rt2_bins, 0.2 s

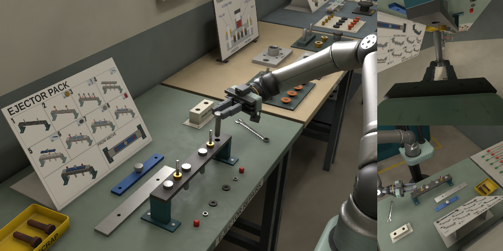R 513 -181 179, 31 95 -10, -95 31 0, 25. Camera 11 841 795, 44 -74 -50, -86 -52 1

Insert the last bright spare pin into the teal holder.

0 128 127 122 128 128 128 255
